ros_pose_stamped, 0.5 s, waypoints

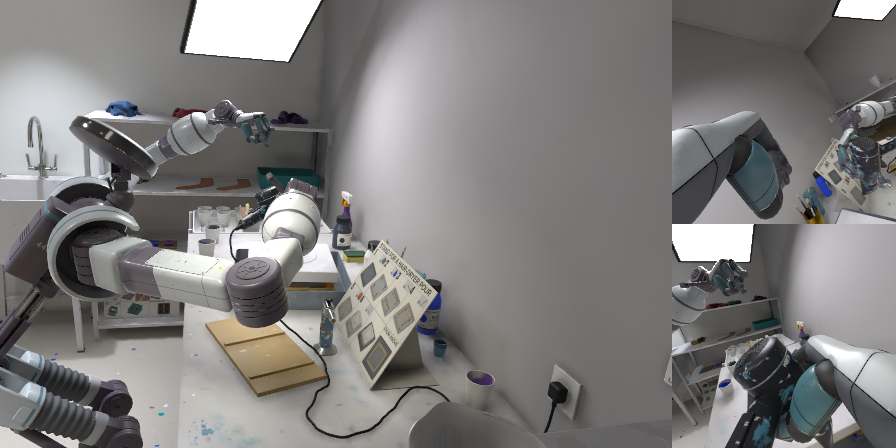R 628 -52 1103, -29 63 -72, 81 56 17, 62, tips 19 16 153, 30 98 154, 5 99 155. L 704 231 1300, 25 -64 -73, -29 66 -69, 0, tips 30 -55 100, 26 -61 154, 9 -54 93. Base. Camera -20 -1553 1560, 49 83 -27, 87 -49 8
right_pose: {position: {x: 0.6281, y: -0.0525, z: 1.1035}, orientation: {x: -0.402, y: -0.835, z: -0.241, w: 0.288}}
right_gripper: {position: 0.0620}
right_thumb: {thumb_x: 0.0190, thumb_y: 0.0159, thumb_z: 0.1530}
right_index: {index_x: 0.0297, index_y: 0.0981, index_z: 0.1543}
right_middle: {middle_x: 0.0052, middle_y: 0.0986, middle_z: 0.1547}
left_pose: {position: {x: 0.7041, y: 0.2312, z: 1.2999}, orientation: {x: -0.186, y: 0.910, z: -0.365, w: 0.064}}
left_gripper: {position: 0.0000}
left_thumb: {thumb_x: 0.0302, thumb_y: -0.0546, thumb_z: 0.0997}
left_index: {index_x: 0.0260, index_y: -0.0607, index_z: 0.1540}
left_middle: {middle_x: 0.0086, middle_y: -0.0540, middle_z: 0.0930}
base: {forward: 0.0000, left: 0.0000, turn_left: 0.000}

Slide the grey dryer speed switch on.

right_pose: {position: {x: 0.6962, y: 0.0413, z: 1.1487}, orientation: {x: -0.443, y: -0.767, z: -0.275, w: 0.374}}
right_gripper: {position: 0.0467}
right_thumb: {thumb_x: 0.0248, thumb_y: 0.0626, thumb_z: 0.1410}
right_index: {index_x: 0.0292, index_y: 0.0672, index_z: 0.1474}
right_middle: {middle_x: 0.0059, middle_y: 0.0791, middle_z: 0.1502}
left_pose: {position: {x: 0.6803, y: 0.1756, z: 1.2968}, orientation: {x: -0.188, y: 0.903, z: -0.381, w: 0.071}}
left_thumb: {thumb_x: 0.0302, thumb_y: -0.0548, thumb_z: 0.0995}
left_index: {index_x: 0.0256, index_y: -0.0607, index_z: 0.1541}
left_middle: {middle_x: 0.0084, middle_y: -0.0539, middle_z: 0.0934}
